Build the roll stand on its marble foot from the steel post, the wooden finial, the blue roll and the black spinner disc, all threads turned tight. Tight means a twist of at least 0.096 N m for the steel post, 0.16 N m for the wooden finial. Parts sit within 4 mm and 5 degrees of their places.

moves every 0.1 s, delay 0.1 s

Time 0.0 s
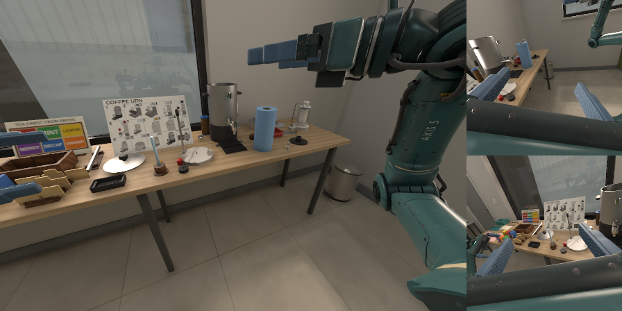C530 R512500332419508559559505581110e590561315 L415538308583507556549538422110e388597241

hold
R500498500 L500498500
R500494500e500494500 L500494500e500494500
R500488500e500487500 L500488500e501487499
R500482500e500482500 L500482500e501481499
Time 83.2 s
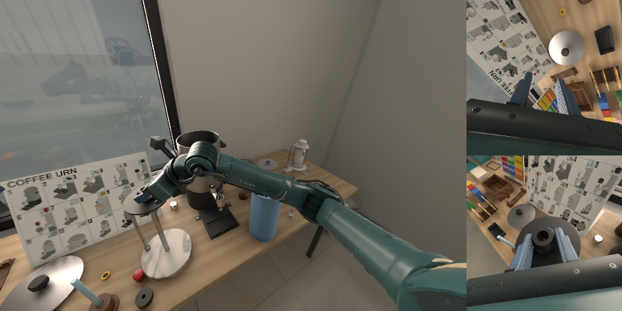C530 R437577328419557511514500599037e550576320 L380558303480594527474522406040e365538225

hold
R500504500
R500510500
R500521500
R500533500
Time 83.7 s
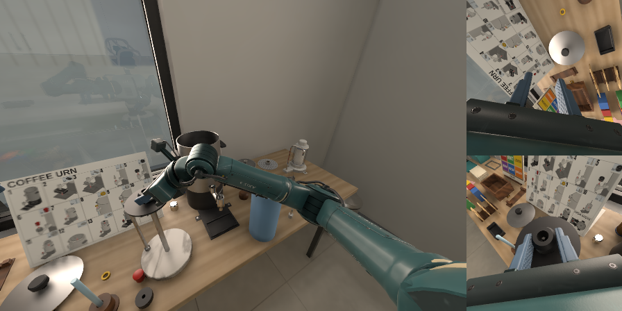C530 R437579328419557511514500599037e551577320 L380558303480594527474522406040e365538224

R500541500
R500543500
R501544500
R501546500
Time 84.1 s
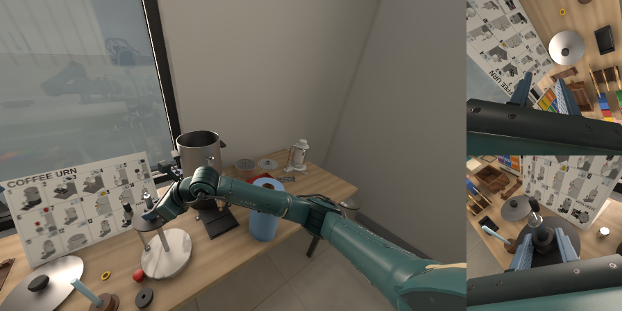C530 R436598328419557511514500599037e554588314 L380558303480594527474522406040e365538224

R500544500
R500545499
R500545500
R501543500
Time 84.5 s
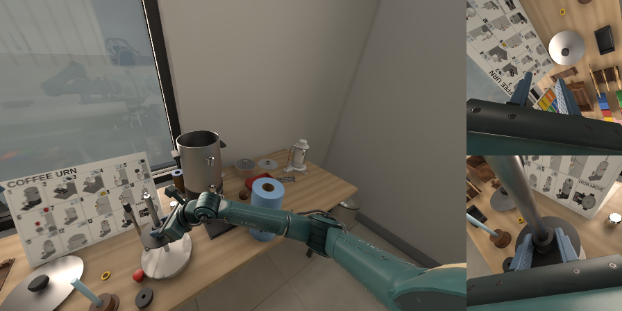C530 R437616328419557511514500599037e555594310 L380558303480594527474522406040e365538224

R501541500
R500537499
R500528499
R500519500
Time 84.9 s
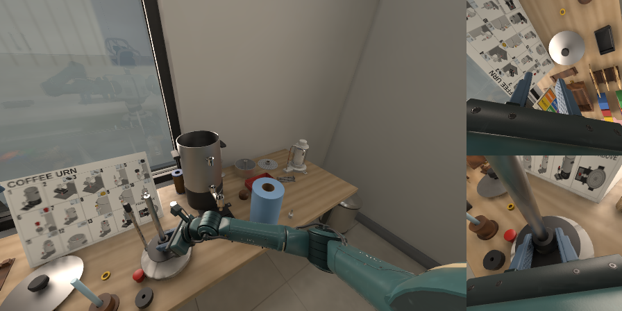C530 R437636328419557511514500599037e554600304 L380558303480594527474522406040e365538224

R500511500
R501507500
R501503500
hold
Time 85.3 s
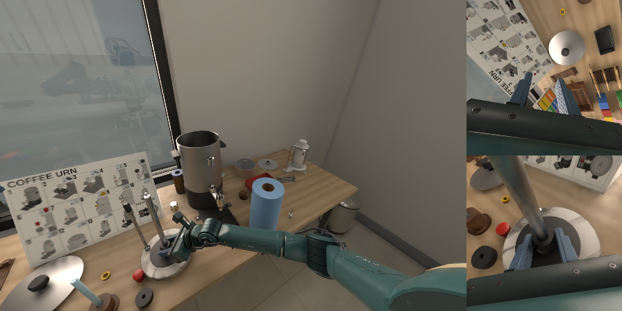C530 R437640328419557512514500599037e554601303 L380558303480594527474522406040e365538224

R500501500500500500500
hold
hold
R500501500500500500519
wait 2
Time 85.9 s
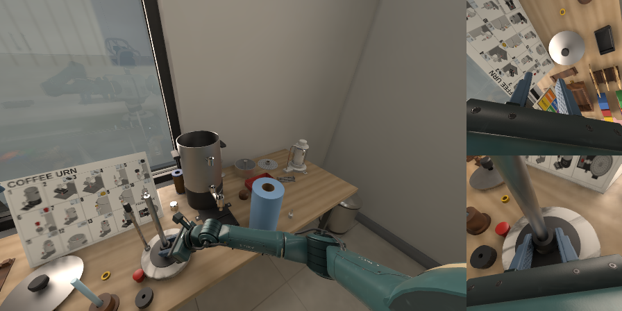C530 R437640328419557512514499599044e554601303 L380558303480594527474522406040e365538225

hold
hold
hold
R502498500
R506495500
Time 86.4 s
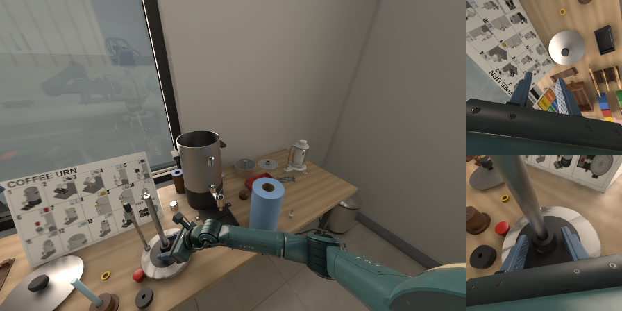C530 R437640328419557512514500599056e554601303 L380558303480594527474522406040e365538224

R512490499
R518485497
R522482496
R523480496
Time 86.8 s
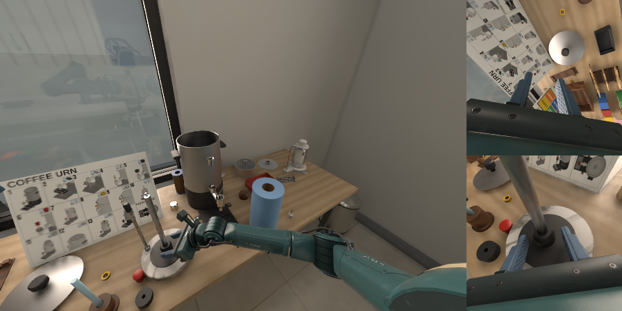C530 R443635327419557512514499599056e563600303 L380558303480594527474522406040e365538224

R519483497
R513489498
R508493499
hold
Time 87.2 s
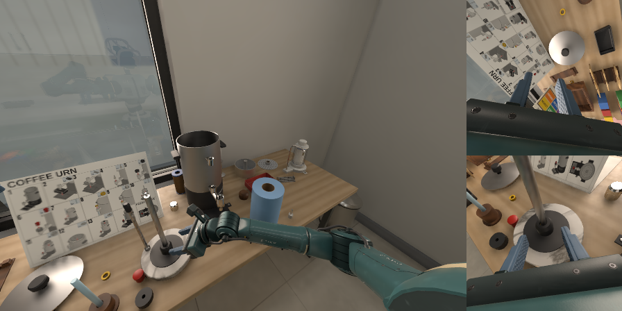C530 R450629326419557512514499599056e569598304 L380558303480594527474522406040e365538224

hold
hold
R503497501499500499540
R507492502499501499540
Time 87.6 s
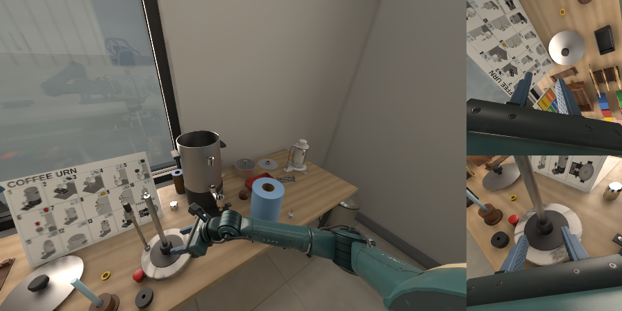C530 R451628326419557512514500599056e569598304 L380558303480594527474522406040e365538224

R513485504499502497540
R519479505498503496540
R526471507496505494534
R531466507495506493500
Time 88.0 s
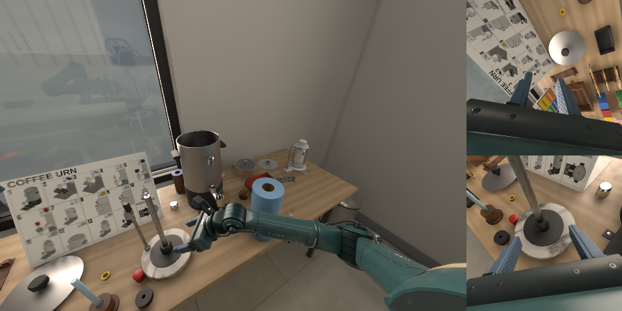C530 R456622327421560513517501599085e573595305 L380558303480594527474522406040e365538224

R534461508496507492500e521473511
R536460509496507492500e520470511
R537459510496507492500
R537460509496507492500
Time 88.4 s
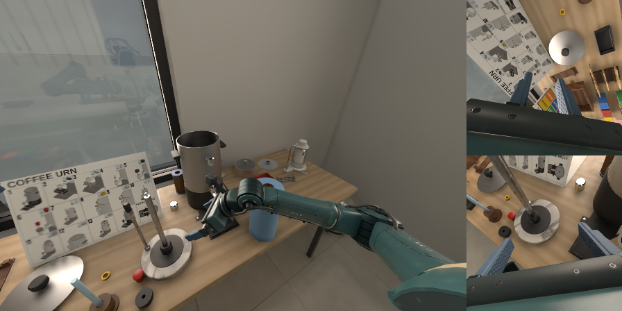C530 R471606331430570516527505596110e582584310 L380558303480594527474522406040e365538224

R538462509496507492500
R540466510496508492500
R544473511497508492500
R547480511497508492500
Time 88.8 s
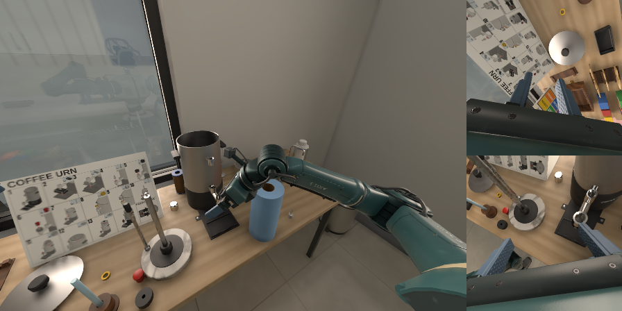C530 R488589335441578520539506592110e590572311 L380558303480594527474522406040e365538224

R551487512497508492500
R552494513497508492500
R553498514498508493500
R550500512498508493500
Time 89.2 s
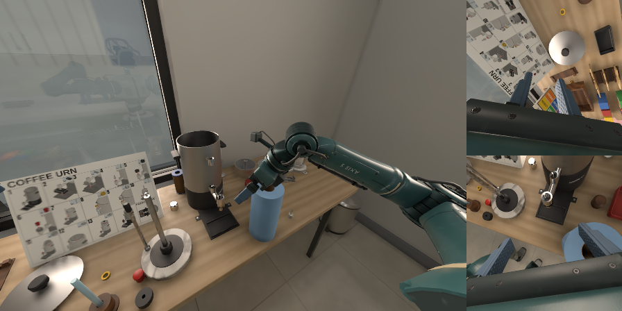C530 R510583341454586523550504586110e602563306 L380558303480594527474522406040e365538224

R544501510499507494500
R534501508499505495500
R523500506499504496500
R514500504
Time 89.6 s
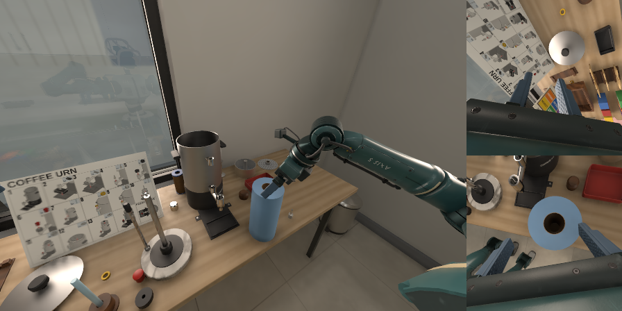C530 R529583346464590525559501581110e612559297 L380558303480594527474522406040e365538225

R507500502500501499500
hold
hold
hold
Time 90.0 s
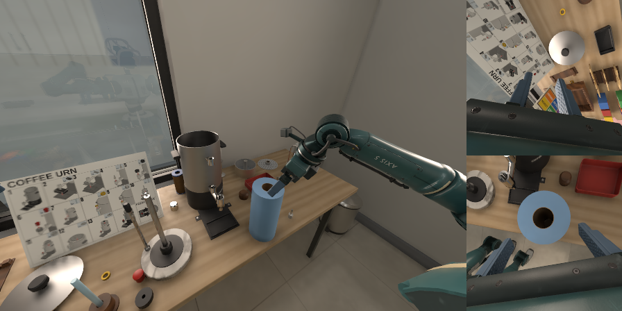C530 R533583347466590526561500579110e613558296 L380558303480594527474522406040e365538224

R500507500
R501514500
R501524499
R501531500
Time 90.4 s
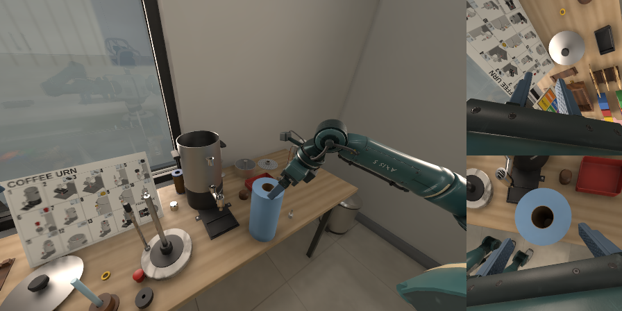C530 R533587347466590526561500579110e614559295 L380558303480594527474522406040e365538224

R500530501
R498525502
R493517506
R488509509
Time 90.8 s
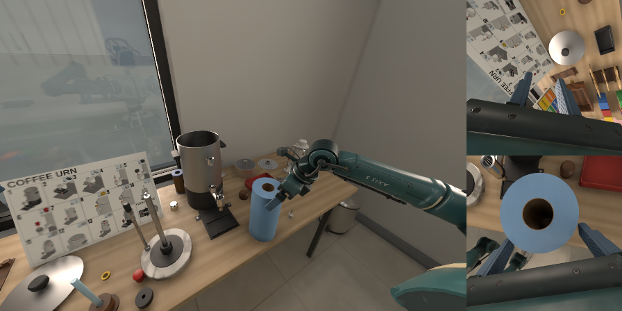C530 R533600347466591526561500579110e614562293 L380558303480594527474522406040e365538225

R485503511
R486500511
R489500508e490501511
R493500506 Le500498498
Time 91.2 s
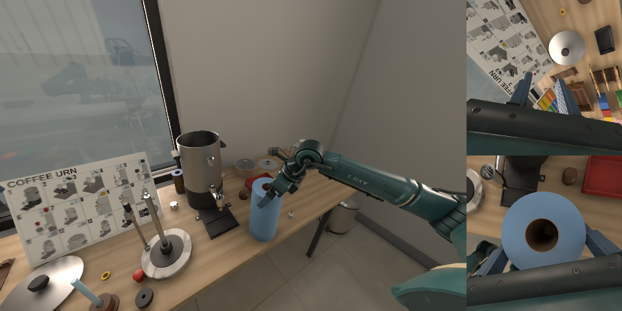C530 R527601352466591526561500579110e609565298 L380558303480594527474522406040e365538224

hold
hold
R500500500500500500482
hold
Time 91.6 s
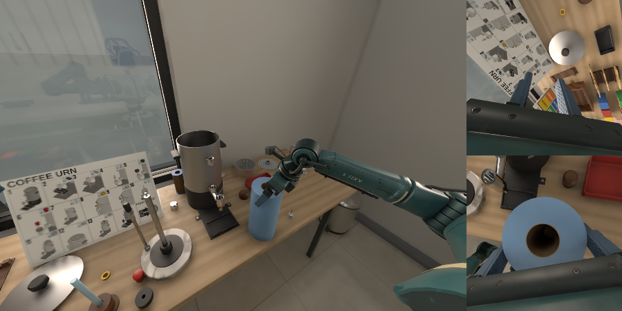C530 R526601353466591526561500579109e607565300 L380558303480594527474522406040e365537224

hold
hold
hold
hold
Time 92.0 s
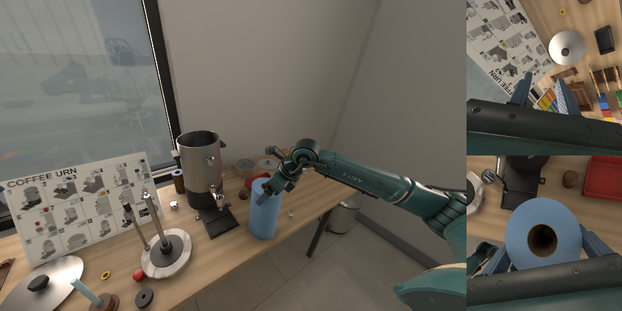C530 R526601353466591526561500579096e607565300 L380558303480594527474522406040e365537224

hold
hold
R500497500
R500493499
R500485499
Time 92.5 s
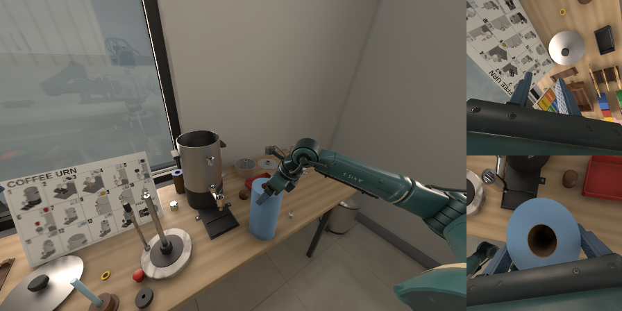C530 R526600353466591525561500579095e607565300 L380558303480594527474522406040e365537224

R500477497
R501466493
R502458489
R504452484
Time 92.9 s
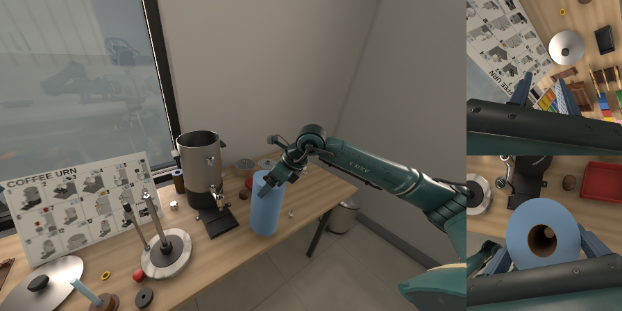C530 R526588350466591526561500579095e607562301 L380558303480594527474522406040e365537224

R505449480
R505448475
R506449471
R507451468
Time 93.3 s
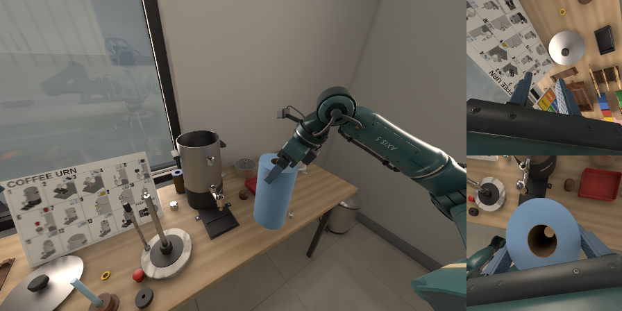C530 R528566341466591526561500579095e608555302 L380558303480594527474522406040e365537224

R507456468
R506463471e503477497 Le500500500
R505470475e505477495
R504479483e504485496
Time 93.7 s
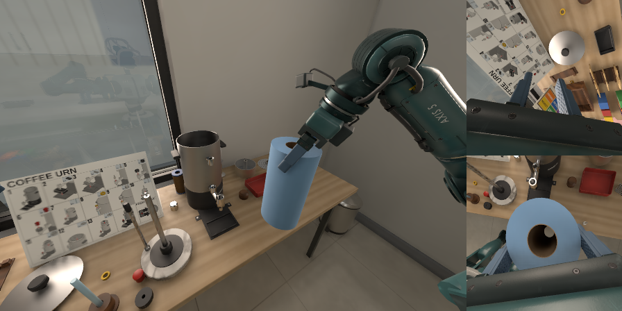C530 R532548328467591526561500579095e608546303 L380558303480594527474522406040e365537224

R502487490e502491498
R501494496
hold
R500500500
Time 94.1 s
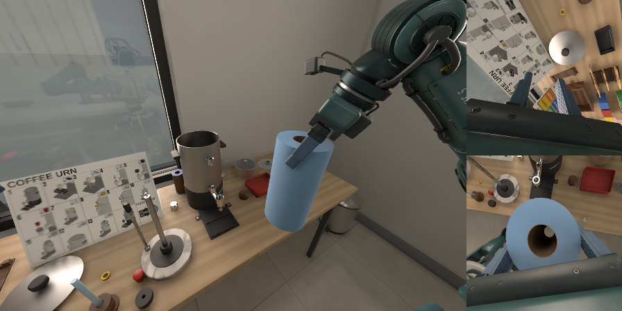C530 R532544324467591526561500579095e609541302 L380558303480594527474522406040e365537224

hold
B500500501
B500498508
B501493520
B501488535
B502485547
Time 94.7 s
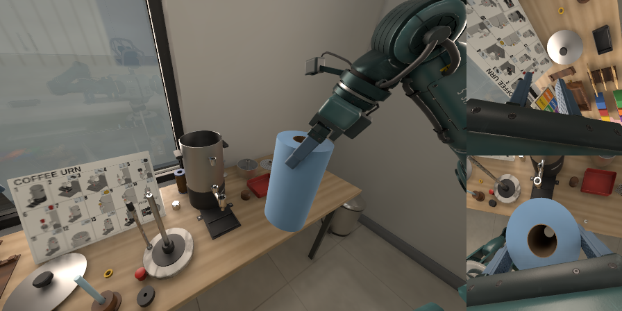C530 R533544324467591526561500579095e609541302 L380558303480594527474522406040e365537224

B502481558
B503479565
B503478570
B503477572
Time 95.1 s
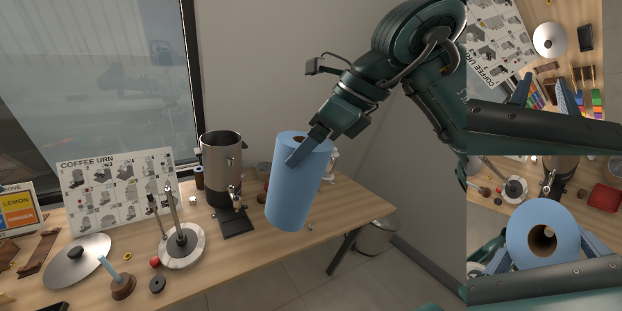C530 R532544324467591525561500579095e608541305 L380558303480594527474522406040e366537221

B503478569
B503479565
B503482557
B502485547
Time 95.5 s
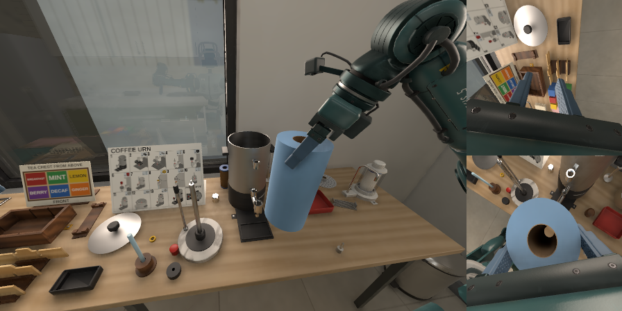C530 R532544324467591525561500579095e608541304 L380558303480594527474522406040e366537222

B501489534
B500494521
hold
hold
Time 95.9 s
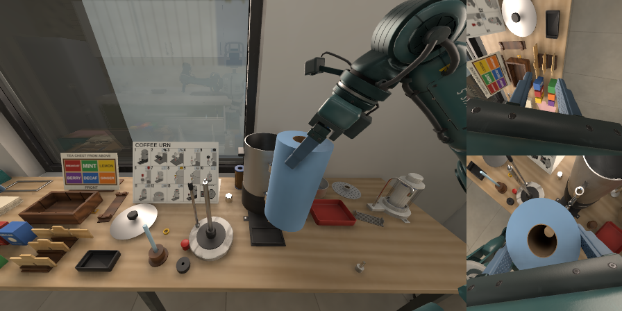C530 R532544324466591525561500579095e609541302 L380558303480594527474522406040e365537224

hold
hold
hold
hold
R495497501
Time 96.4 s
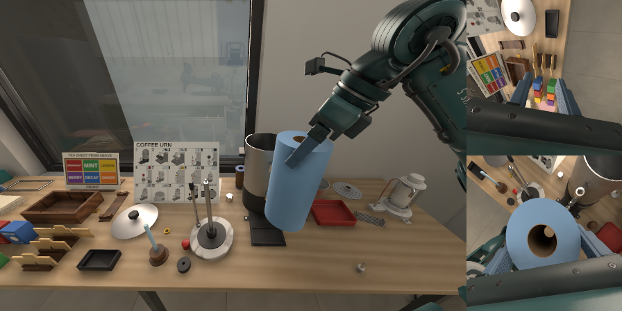C530 R532544324467591526561500579095e609541302 L380558303480594527474522406040e365537224

R489493502500501500500e492492508
R481488505500503500500e486481511
R473483507500504500500e479475515
R464477509500504500500e469469519
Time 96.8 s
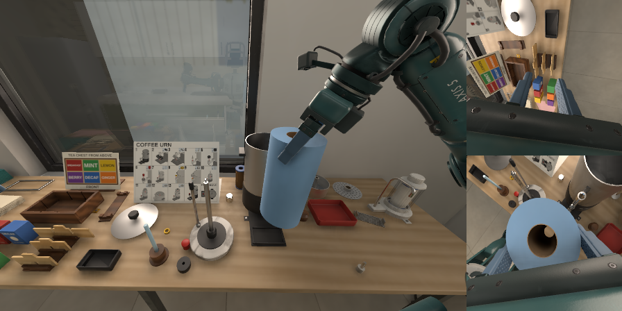C530 R528541325467591526563500578095e605537305 L380558303480594527474522406040e365537224

R457472512501505501500e463464518
R454467514501506501500e459458513
R455467514500506500500e458457507
R455470515500506500500e457461503
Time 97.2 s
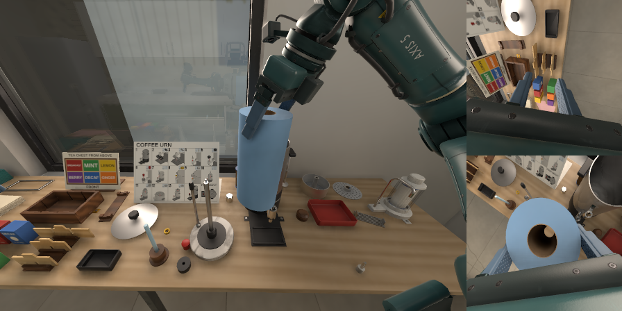C530 R510529330469591529568500573095e590521312 L380558303480594527474522406040e365537224

R454475516501506501500e455470503
R455484518501506501500
R457494519501506501500
R464504518501505501500
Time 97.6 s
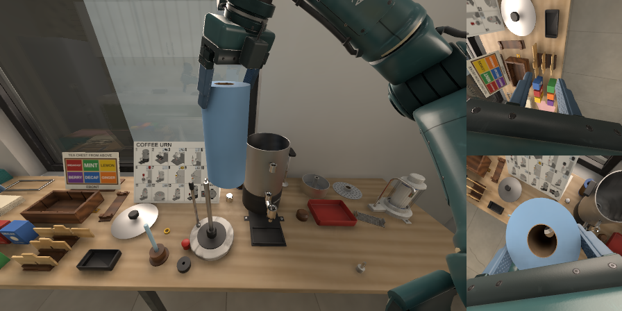C530 R490519337472591531575500566095e570508314 L380558303480594527474522406040e365537224

R472510516500504500500
R482510512500503500500
R489508508
R495504503500501501500
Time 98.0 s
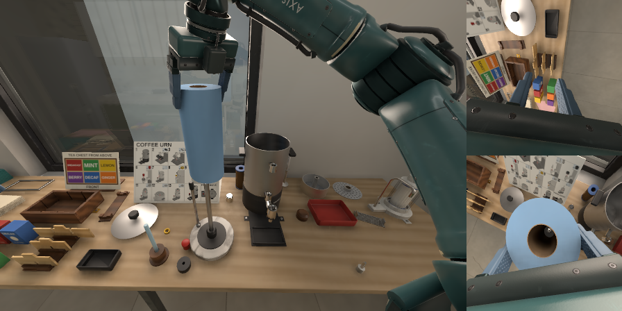C530 R477522344475591534579499561095e557507315 L380558303480594527474522406040e365537224

hold
hold
R502502499
R502506498
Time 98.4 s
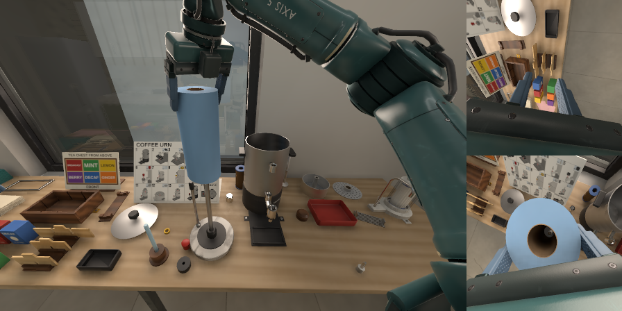C530 R476523344474591534580500560095e556507316 L380558303480594527474522406040e365537224

R502513498
R502522498
R502533498
R501541499
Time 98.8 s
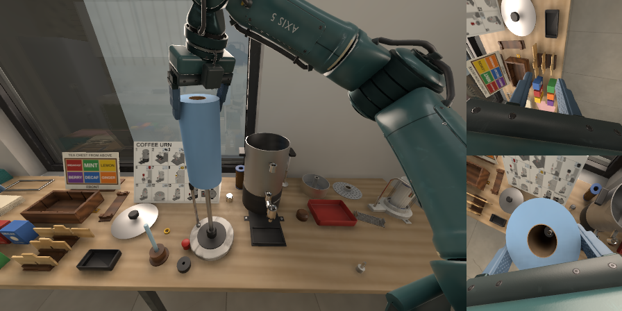C530 R477531343474590534580500560095e560512318 L380558303480594527474522406040e365537224

R501546500
R500548500
R500551500
R500551500
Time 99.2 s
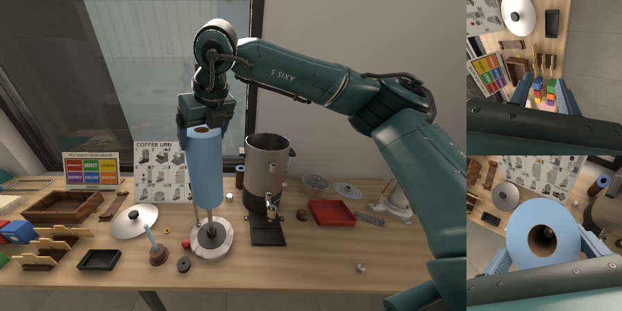C530 R477549343474590534580500560095e564520321 L380558303480594527474522406040e365537224

R500550499
R500549499e504519504
R501545500
R501539500
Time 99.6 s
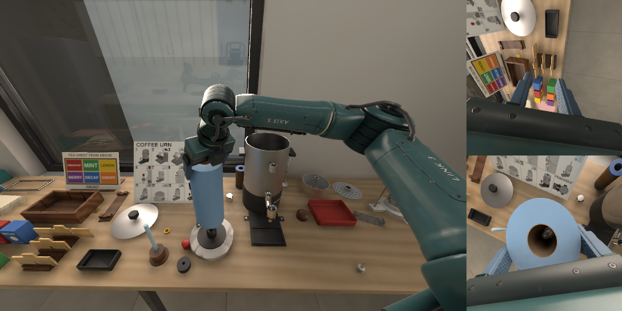C530 R477571343474590534580500560095e566530323 L380558303480594527474522406040e365537224

R500528500
R500516499
R500507499
hold
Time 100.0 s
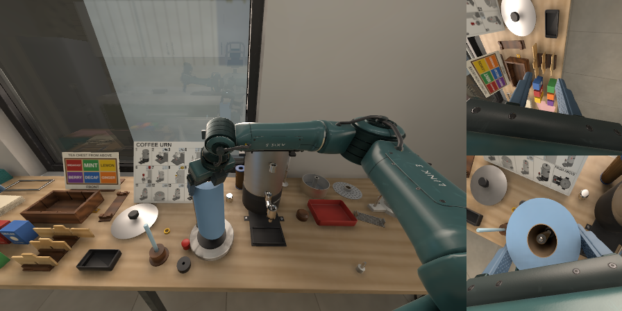C530 R477584343474591534580501560095e567536324 L380558303480594527474522406040e365537224

hold
hold
R499501500500500500504
R499503501
R499506501
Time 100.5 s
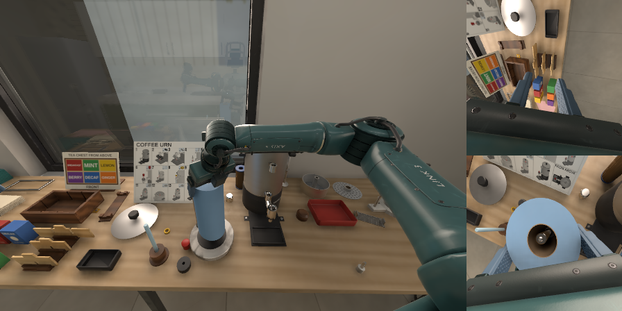C530 R477585343474591534580501560097e567536324 L380558303480594527474522406040e365537224

R498509500
R499512499500500500497
R500515499
R501517500500500499508
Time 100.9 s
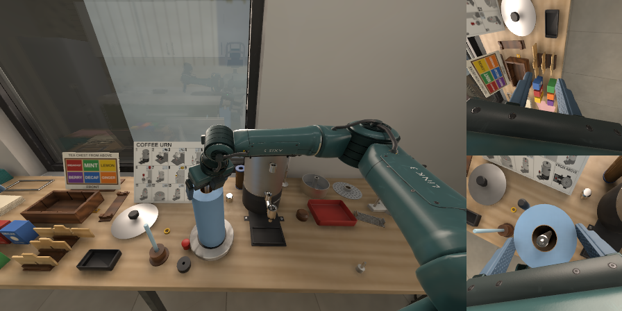C530 R476588343473590534580501560100e566538325 L380558303480594527474522406040e365537224

R501517500
R501512500
R501510500
hold
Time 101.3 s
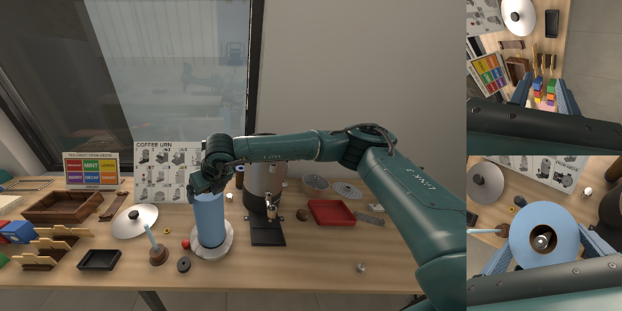C530 R476592343474590535580500561101e566540325 L380558303480594527474522406040e365537224

hold
hold
hold
R500500500500500500500
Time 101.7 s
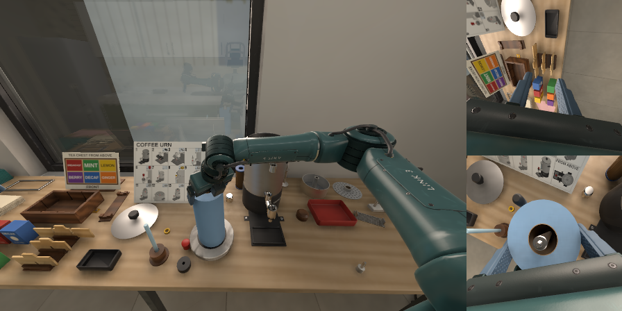C530 R476593343474590534580500561100e566540325 L380558303480594527474522406040e365537224

hold
hold
hold
R500500500500500500511
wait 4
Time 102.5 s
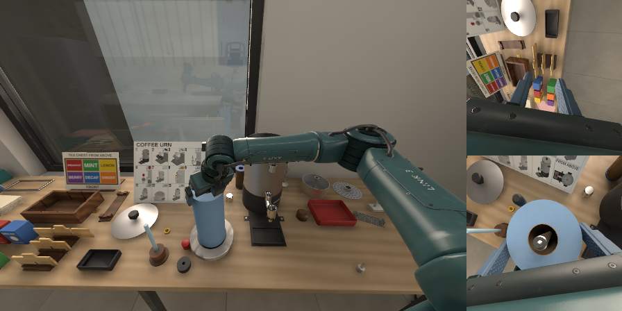C530 R476593343474590534580500561110e566540325 L380558303480594527474522406040e365537224

R501497499
R503492497499500499500
R506482493
R507473490
R508468489
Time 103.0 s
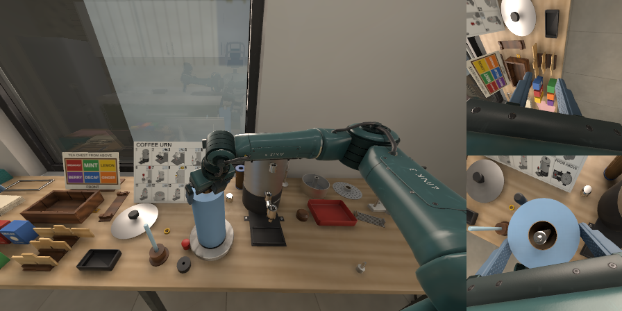C530 R478589342474591534580500561110e567538324 L380558303480594527474522406040e365537224

R509467489
R507474492
R504483495500500500500
R502491497
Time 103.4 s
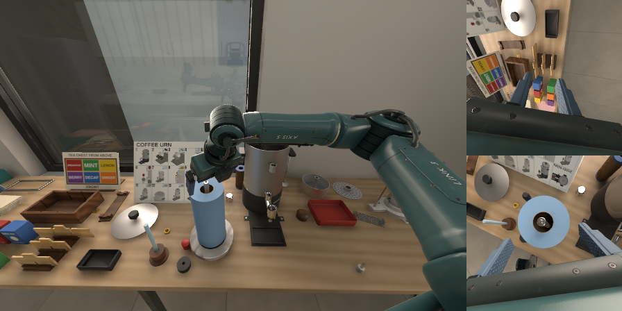C530 R481575337474591534580500561110e570532323 L380558303480594527474522406040e365537224

hold
hold
hold
hold
R505499498500499499462
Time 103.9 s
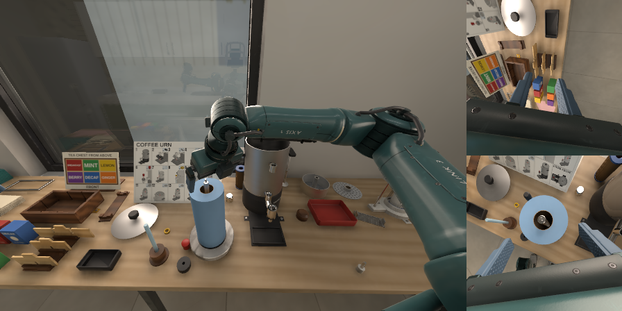C530 R482573336474591534580500561110e571531322 L380558303480594527474522406040e365537224

R511497496500498499500
R521494494499496498500
R531492493499494496500
R541490492499492495500
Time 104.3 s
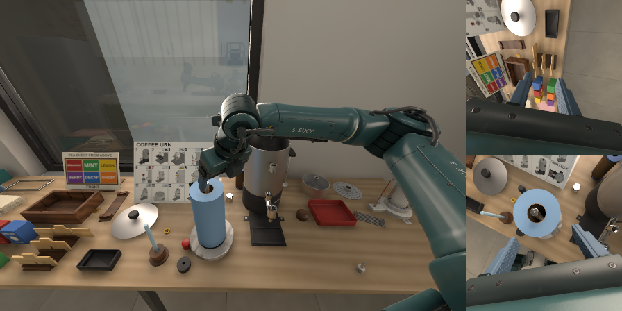C530 R488571335475591532577498564085e575531321 L380558303480594527474522406040e365537224

R550489492499490494500e543496479
R554489495499489494500e545500475
R557490498498489493500e544506473
R558493503497489493500e541509471
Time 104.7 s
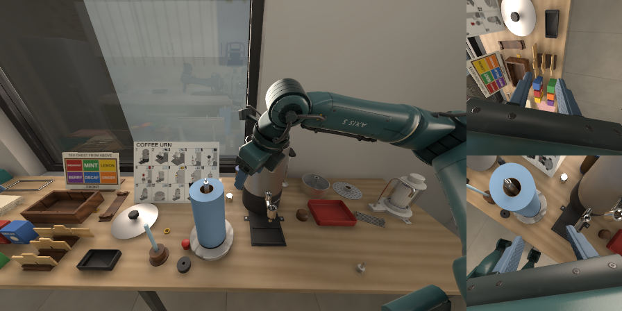C530 R510566332478594528566493575072e593530313 L380558303480594527474522406040e365537224

R558496508498489494500e537510469
R557499514498489494500
R554502518498489494500
R549510520497489494500
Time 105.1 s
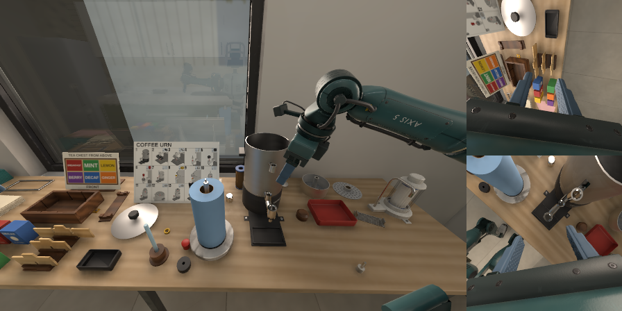C530 R535565337483596522551490585072e610535300 L380558303480594527474522406040e365537224

R543518521497488494500
R536528521498488494500
R530537519498489494500
R524545517498489494500
